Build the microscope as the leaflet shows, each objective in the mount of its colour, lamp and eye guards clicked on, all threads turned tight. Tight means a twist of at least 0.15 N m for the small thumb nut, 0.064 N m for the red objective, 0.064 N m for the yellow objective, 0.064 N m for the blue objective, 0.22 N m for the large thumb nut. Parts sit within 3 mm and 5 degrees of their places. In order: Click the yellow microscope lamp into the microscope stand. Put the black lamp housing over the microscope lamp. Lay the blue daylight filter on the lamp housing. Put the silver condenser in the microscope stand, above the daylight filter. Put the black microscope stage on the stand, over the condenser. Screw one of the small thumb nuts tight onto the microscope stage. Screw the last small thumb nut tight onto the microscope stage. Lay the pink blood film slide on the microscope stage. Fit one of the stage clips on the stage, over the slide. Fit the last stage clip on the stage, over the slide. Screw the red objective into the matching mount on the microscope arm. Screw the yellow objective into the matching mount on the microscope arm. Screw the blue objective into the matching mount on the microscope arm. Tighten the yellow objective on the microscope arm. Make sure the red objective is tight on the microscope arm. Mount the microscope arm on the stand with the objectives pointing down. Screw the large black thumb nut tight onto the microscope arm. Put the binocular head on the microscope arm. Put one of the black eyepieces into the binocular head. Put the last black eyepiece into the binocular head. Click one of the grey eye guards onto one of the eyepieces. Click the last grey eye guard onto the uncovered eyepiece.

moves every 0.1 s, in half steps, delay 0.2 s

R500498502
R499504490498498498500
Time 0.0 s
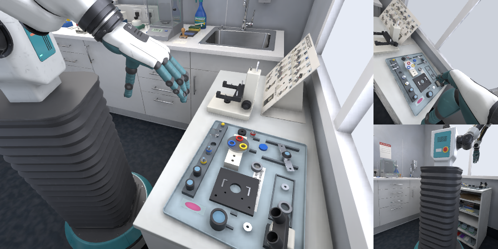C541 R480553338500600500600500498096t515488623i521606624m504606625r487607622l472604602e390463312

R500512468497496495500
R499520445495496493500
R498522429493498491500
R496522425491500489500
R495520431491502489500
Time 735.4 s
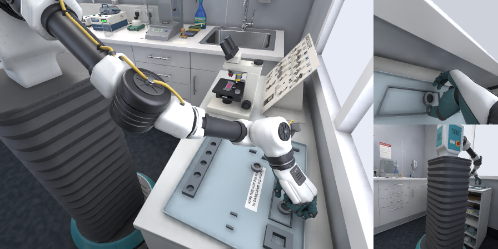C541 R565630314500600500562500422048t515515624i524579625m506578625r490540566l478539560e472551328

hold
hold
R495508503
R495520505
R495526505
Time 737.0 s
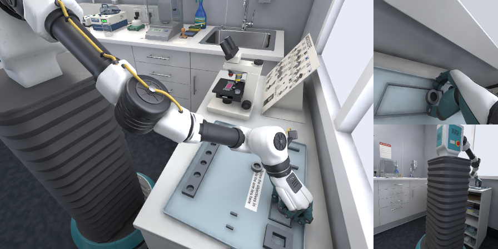C541 R565635315500600500562500422048t515515624i524579625m506578625r490540566l478539560e472557333

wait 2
Rt500505500i500495500m500495500
hold
Rt500505500m501500500
Rt500505500i500496501m500501500
Rt500504500i500496501
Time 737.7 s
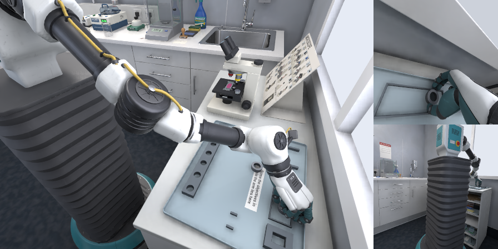C541 R565635314500600500562500422041t515520625i524574625m506577626r490540566l478539560e472556333

Rt500504500i500495500
Rt500501500i500493500
Rt500499500i500493500
Rt501506499i499496499m500497499
Rt502520495i499493497m500491498r500501498l501501498
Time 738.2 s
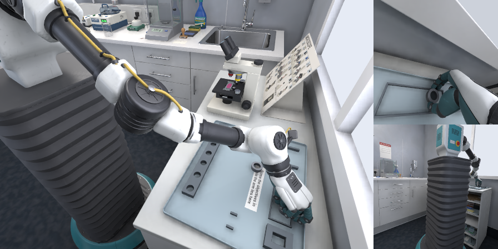C541 R565635314500600500562500421036t515522625i524568626m506578626r490540566l478539560e472556333

Rt503531490i498489496m500486496r500500497
Rt503532489i498485495m499484495l501500497
R496488501t505533487i497483494m499482494r500500497l500500497
R498480502500500500500t508531488r500500497
R501462506m499481493r500500497l500500498
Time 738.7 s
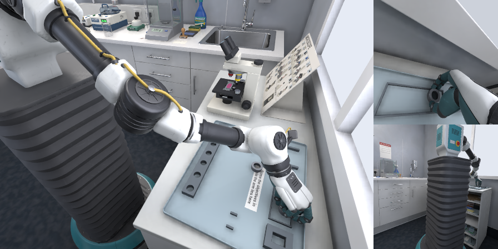C541 R564635314500600500562500422030t511528623i524567625m507577626r490540562l479539557e472556333

R504442517500498500500t508527490m500492498r500500497l501501498
R512430544498494502500t504521494i498485496m500497500l501501498
R524428576497488504500t503522492i498484495r500501497l500501498
R532426603497484504500t502521493l500500498
R531426615495480503500r499501498l500500498
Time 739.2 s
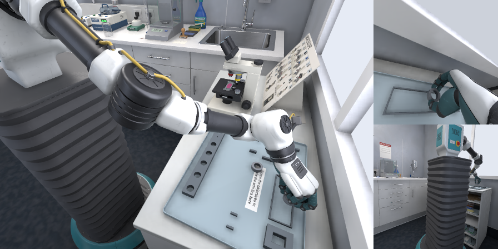C541 R568623322499600499565500424028t516528624i523569626m506571624r491540558l479541553e475546328

R522426618495476503500t503520494r499501499l500501498
R514428617495472503500
R508428616497468504500
R502426617497466504500t503522492m500495498r500502499
R496426617496466501500
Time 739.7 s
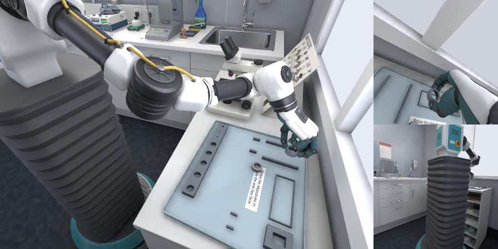C541 R574605352497600495581500441028t515528624i523569625m506571624r490542556l478542551e479549336

R490428618494464499500t503525492i498481495m500492498
R484426617494462499500t503526491i498480494
R480424614494460497500
R475422612495458495500t504523493i498482495m500494499
R467422611493456493500m500493498
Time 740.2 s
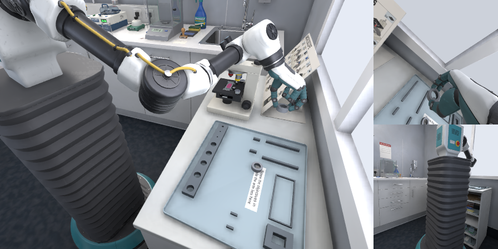C541 R572586381500599489595497470027t514528624i524568626m506571624r490543555l478542551e482555348

R461420610491454493500t504525492
R456422605489454490500
R450422604490454486500t504524492
R442424601488454484500t504525492
R434426598486452484500t505528489i496480493m500491497
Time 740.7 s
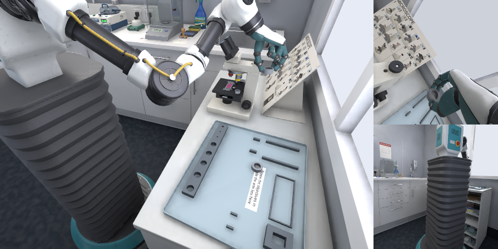C541 R562567408513598483599488510027t514528624i525568626m506571625r490543555l478542551e482562365

R431430594484452482500t505525492i497482494m500493498
R425438589482452481500t505528489i497480493m499491497
R418448584480454481500t505531488i497478493m499490497
R415466577478456481500t505533486i496478492m499489496
R416484569476460483500t505530489i496479493m500491497
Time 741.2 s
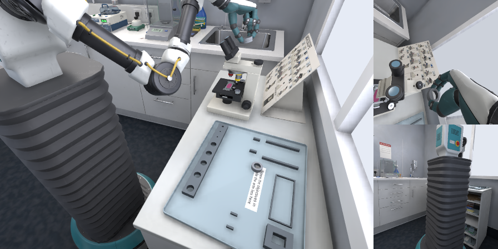C541 R545550432537591480583478551027t515528624i525568626m506571624r490543555l478542551e474570389

R423502558476466487500t505533487i497477492m500489497
R435516546477472493500t504526491i498481494m500493498
R456526530482480498500t504523492i498482494m500495498
R480528513490488499500m500494498
R495522503494494499500
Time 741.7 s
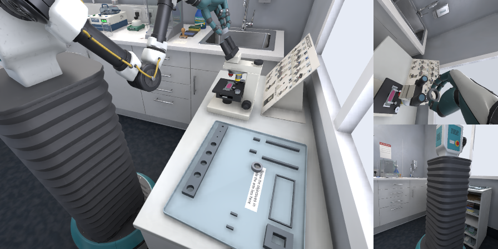C541 R529552446552582476563483576027t515528624i525568626m506571625r490543555l478542551e456577408

R500510500
R498500500
hold
hold
hold
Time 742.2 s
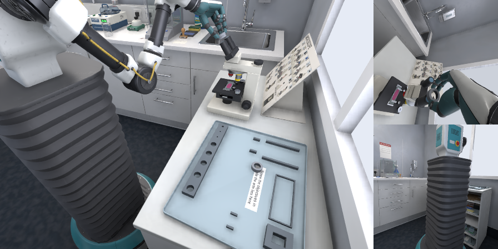C541 R529555446552581475561485578027t515528624i525568626m506571624r490543555l478542551e454579407

R496496499
R496498497
hold
hold
hold
R497500495500500498500
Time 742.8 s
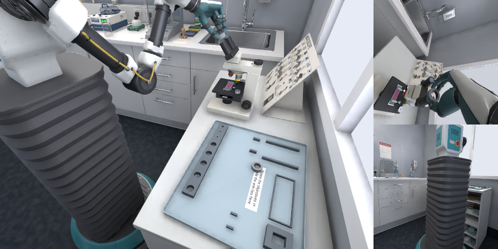C541 R529555446552581475561485578027t515528624i525568626m506571624r490543555l478542551e454579406

R495502493503498496500
R495504491503498496500
R495502493503498496500
R495500495
hold
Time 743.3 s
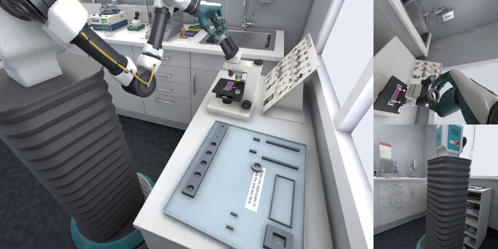C541 R529556444554581477560482578027t515528624i525568626m506571624r490543555l478542551e453581403

R500502500
R504508499
R506510497
R505508495
R501504496
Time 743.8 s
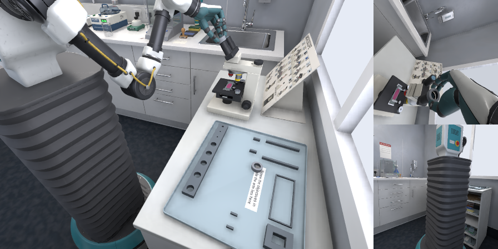C541 R529558444555580477559482578027t515528624i525568626m506571624r490543555l478542551e453582400

hold
Rt505525492i496481494
Rt505523493m500494499
hold
Rm500495499
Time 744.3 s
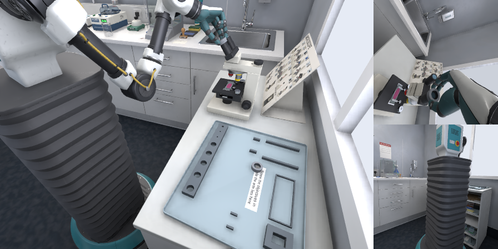C541 R530559443555580477559482578027t515527624i523568626m506571624r490543555l478542551e453582399

R498498500
R505506497
R509516495
R513522492t503528490i498480493m500494498
R515526490t504531488i498478492m500493498
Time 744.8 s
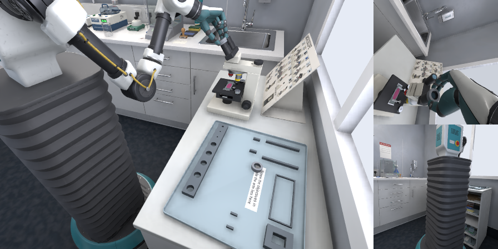C541 R530559443555580478559481578027t516527624i523568626m506570624r490543555l478542551e454582398

R515526492t503533486i498480494m500487495
R513522496
R508510499
R500498502
R495490503498500502500
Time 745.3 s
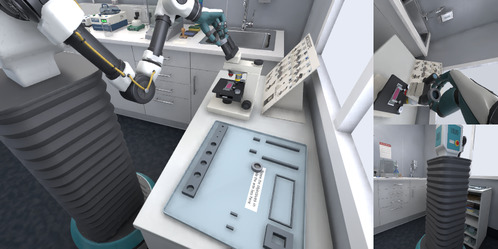C541 R530560443556580478559480578026t515529623i524568626m506571624r490543555l478542551e454582396

R489484505
R489484505
Rt503526491i498484495m499490497
Rt503523493i498485496m499491498
hold
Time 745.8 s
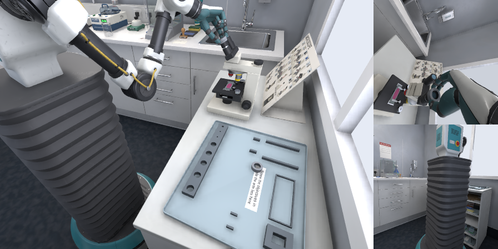C541 R530558444555580477559482578027t515528624i524568626m506571624r490543555l478542551e453582400

Rt503523492m500491497
R498496500
hold
hold
R498496502
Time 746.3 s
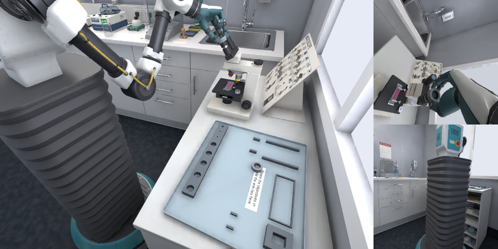C541 R529558444555580477559482578027t515528624i524568626m506571625r490543555l478542551e453582400

hold
hold
hold
R500502498
R503508496
R503506496
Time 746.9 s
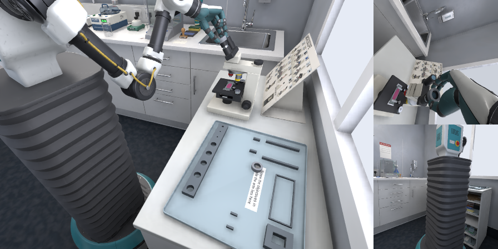C541 R530558444555580477559482578027t515528624i524568626m506571625r490543555l478542551e453582400

hold
Rt503525491
Rt503523492
hold
Rt502512497i499492498m500495499
Rt500501500i500499500m500499500
Rt500498500i500502500m500502500
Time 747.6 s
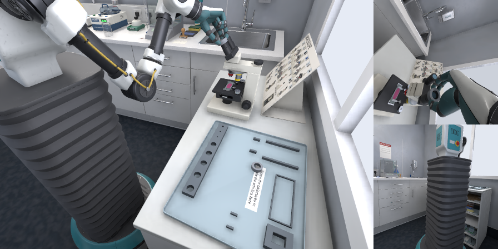C541 R530560443555580477559482578027t515528624i524568626m506571625r490543555l478542551e454582398

Rt500497500i500504500m500504500
R492488503t500489500i499512499m500511500r500499502l500499501
R481470507t500488500m500509500r500496503l500498505
R481456507504508501500t500492500i499506499m500503500r500499505l500499504
R496458497508520503500t500498500m500498500r500499504l501498504
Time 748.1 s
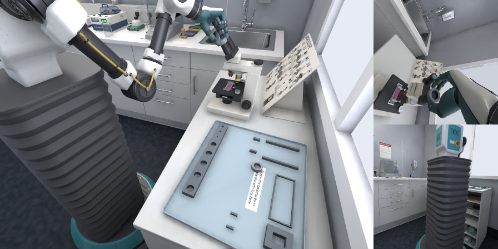C541 R530558444555580477559482578043t515520624i524576626m506579625r490542557l478541551e453581401

R519472478513532506500i500498500r500500506l501499504
R536486458519544509500r500499505l501499504
R541508437523550511500r500500504
R539528421525554511500
R533550408523554509500l500500501
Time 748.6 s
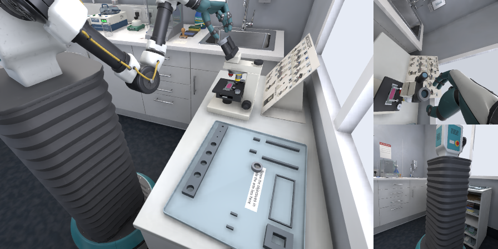C541 R533552439544586474578477559049t515515624i524578625m506579625r490540565l479539558e461577401

R528566401523552509500
R524576396521548509500
R522580394519544509500
R520582396517542508500
R520582400517540506500
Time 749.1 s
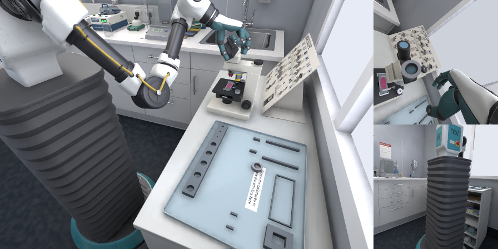C541 R541569414525594476597478514048t515515624i524578625m506578625r490541566l479539560e469575366

R517584401517536506500
R517586401515534506500
R519588402515534506500
R521590404515534506500
R521590406515534506500
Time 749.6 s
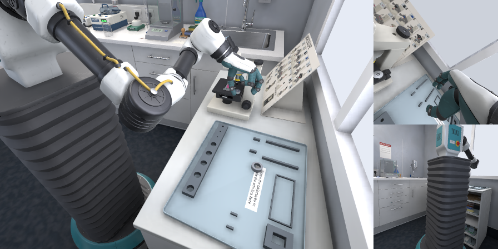C541 R546591388512598484597485480048t515515624i524578625m506578625r490541566l479539560e474550330

R521590406513532506500
R520588410513530506500
R520588414511528506500
R518578424510524503500
R514562441508520503500
